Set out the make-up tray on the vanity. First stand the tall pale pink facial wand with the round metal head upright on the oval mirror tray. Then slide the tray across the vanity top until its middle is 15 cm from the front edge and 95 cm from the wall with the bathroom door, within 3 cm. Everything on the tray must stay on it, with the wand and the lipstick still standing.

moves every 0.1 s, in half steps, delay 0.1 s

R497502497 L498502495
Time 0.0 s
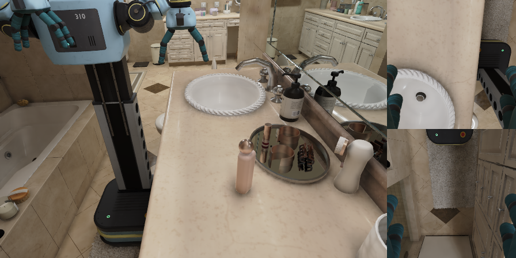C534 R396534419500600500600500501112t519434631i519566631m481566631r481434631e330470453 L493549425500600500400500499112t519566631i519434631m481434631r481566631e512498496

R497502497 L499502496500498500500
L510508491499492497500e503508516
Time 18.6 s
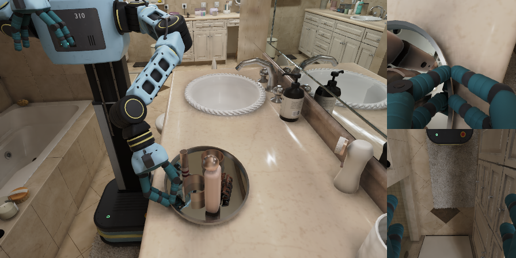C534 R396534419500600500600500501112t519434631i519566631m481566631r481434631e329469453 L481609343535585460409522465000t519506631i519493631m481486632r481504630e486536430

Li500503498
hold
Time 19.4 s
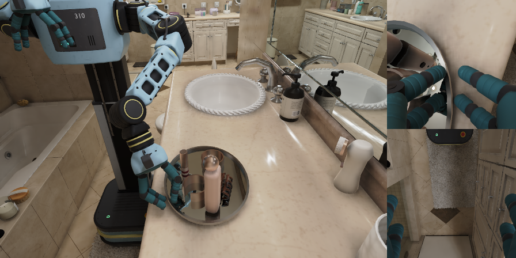C534 R396534419500600500600500501112t519434631i519566631m481566631r481434631e329469453 L481610343535585460409521466017t519517631i519484631m481483631r481512630e486536430

Li500498500m500498500r500508501
Lr500508501
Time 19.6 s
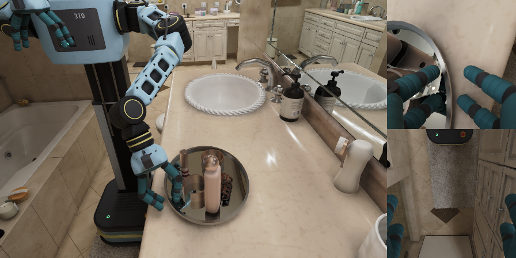C534 R396534419500600500600500501112t519434631i519566631m481566631r481434631e329469453 L481610343535585460409521466026t519521631i519479631m481480631r481516630e486536430

L499502496t500499500
L498496495r500507502
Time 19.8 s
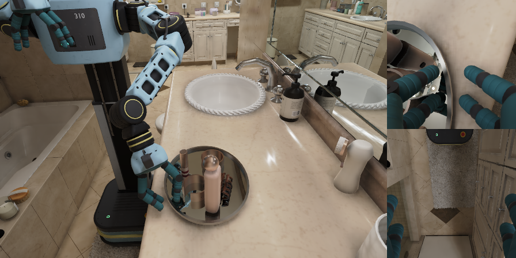C534 R396534419500600500600500501112t519434631i519566631m481566631r481434631e329469453 L481609343535585460409521466026t519521631i519479631m481480631r481517630e486536430

L496484494i500501500
L491464495r500505502
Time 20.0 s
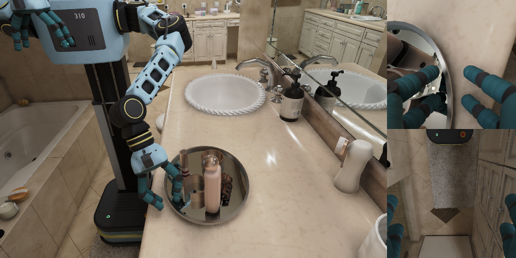C534 R396534419500600500600500501112t519434631i519566631m481566631r481434631e329469453 L481609343535585460409521465025t519520631i519479631m481480631r481521631e486536430

L487446495r500499500
L476430496r500497499
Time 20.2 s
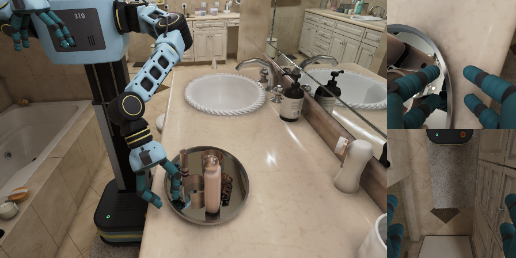C534 R396534419500600500600500501112t519434631i519566631m481566631r481434631e329469453 L480606342535585460409521466024t519520631i519480631m481480631r481523632e487535430

L463422497
L446416498
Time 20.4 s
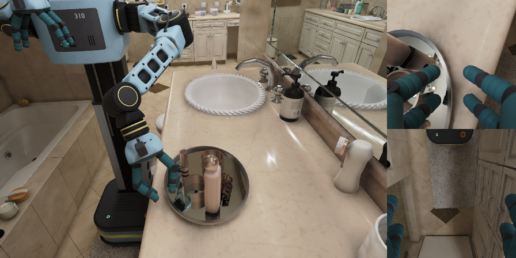C534 R396534419500600500600500501112t519434631i519566631m481566631r481434631e329469453 L478598342535585460409521466024t519520631i519480631m481480631r481521631e487531430

L434416500
L432420501r500499500
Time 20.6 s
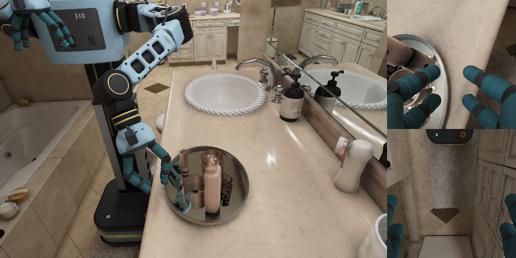C534 R396534419500600500600500501112t519434631i519566631m481566631r481434631e329469453 L474593343535585460409521466024t519520631i519480631m481480631r481520631e487530430

L438428501e487458495
L451446500
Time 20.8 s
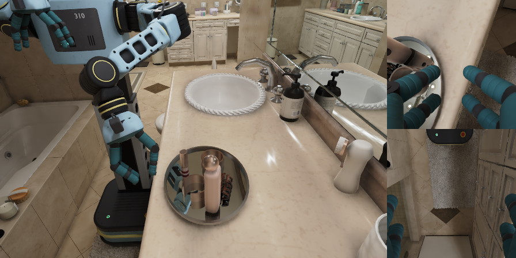C534 R396534419500600500600500501112t519434631i519566631m481566631r481434631e329469453 L469586343535585459409521465024t519520631i519480631m481480631r481520631e486527429

L467464499
L480480497
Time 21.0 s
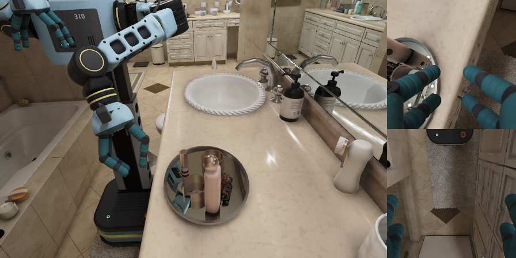C534 R396534419500600500600500501112t519434631i519566631m481566631r481434631e329470453 L464581343535585460409521465024t519520631i519480631m481480631r481520631e484523428

hold
hold
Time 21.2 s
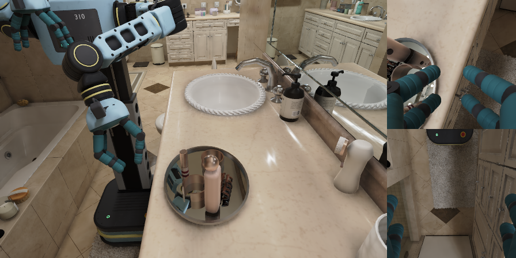C534 R396534419500600500600500501112t519434631i519566631m481566631r481434631e329470453 L463580343535585460409521466024t519520631i519480631m481480631r481520631e483523428

L499502497
hold
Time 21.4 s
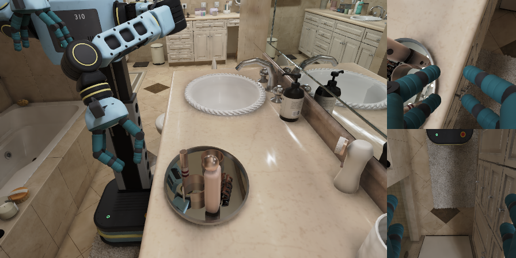C534 R396534419500600500600500501112t519434631i519566631m481566631r481434631e329470453 L463580343535585460409521465024t519520631i519480631m481480631r481520631e483523428

L499504497
hold
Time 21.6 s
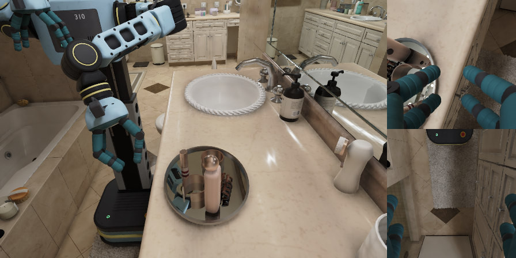C534 R396534419500600500600500501112t519434631i519566631m481566631r481434631e329470453 L463580343535585460409521465024t519520631i519480631m481480631r481520631e483523428

hold
hold
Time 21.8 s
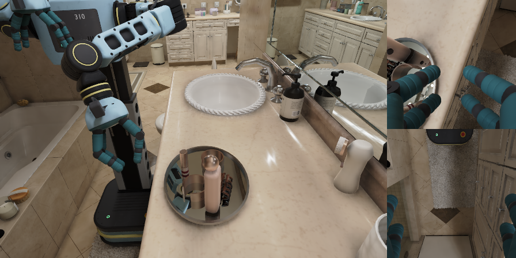C534 R396534419500600500600500501112t519434631i519566631m481566631r481434631e329470453 L463580343535585460409521465024t519520631i519480631m481480631r481520631e483523428

hold
hold
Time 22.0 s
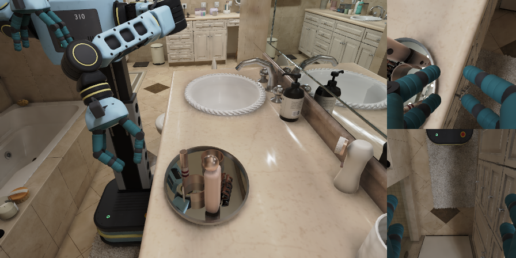C534 R396534419500600500600500501112t519434631i519566631m481566631r481434631e329470453 L463580343535585460409521465024t519520631i519480631m481480631r481520631e483523428

hold
hold
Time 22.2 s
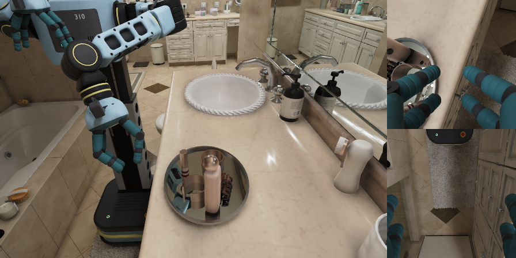C534 R396534419500600500600500501112t519434631i519566631m481566631r481434631e329470453 L463580343535585460409521465024t519520631i519480631m481480631r481520631e483523428

hold
hold
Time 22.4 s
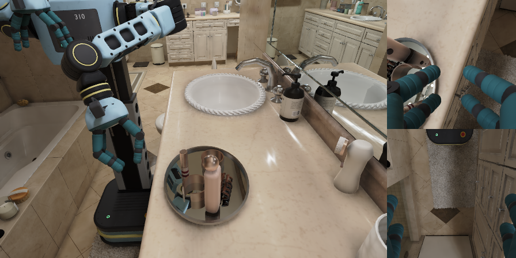C534 R396534419500600500600500501112t519434631i519566631m481566631r481434631e329470453 L463580343535585460409521465024t519520631i519480631m481480631r481520631e483523428

hold
hold
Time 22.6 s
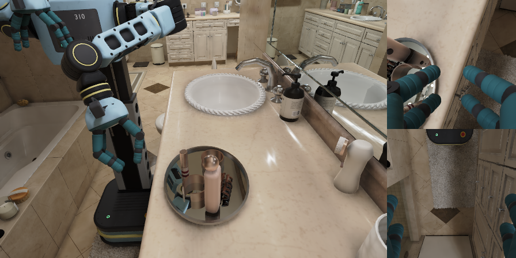C534 R396534419500600500600500501112t519434631i519566631m481566631r481434631e329470453 L463580343535585460409521465024t519520631i519480631m481480631r481520631e483523428

hold
hold
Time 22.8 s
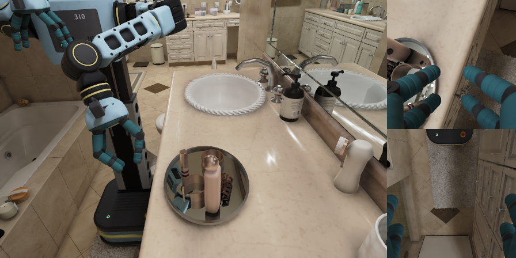C534 R396534419500600500600500501112t519434631i519566631m481566631r481434631e329470453 L463580343535585460409521465024t519520631i519480631m481480631r481520631e483523428

done
